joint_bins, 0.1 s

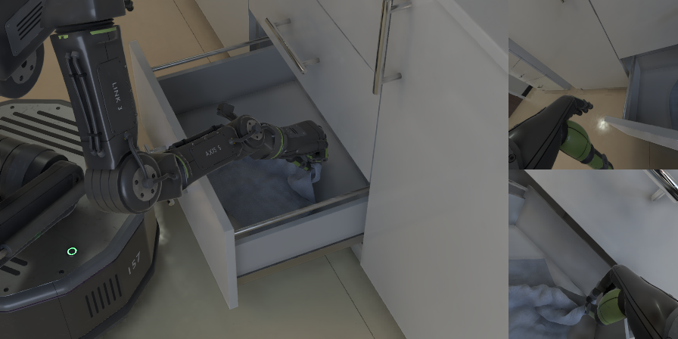R joints -29 20 14 93 -24 -25 56, 307 -482 228, 22 -22 -95, 81 -51 30, 0, tips 14 34 124, 18 47 124, 7 45 63, -10 43 56, -22 42 51. L joints 15 3 -57 113 -17 -98 53, 358 -34 394, 0 0 -100, -100 0 0, 96, tips 15 12 123, 21 -106 124, 4 -106 125, -13 -107 122, -28 -104 102. Torso joints 15. Camera -762 -859 1420, 62 29 -73, 41 -91 -2

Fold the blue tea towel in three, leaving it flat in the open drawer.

130 125 131 124 124 131 128 0 128 128 128 128 128 128 128 128 128 128 128 128 128 128 128 128 128 128 128 128 128 128 255 128 128 128 128 128 128 128 128 128 128 128 128 128 128 128 128
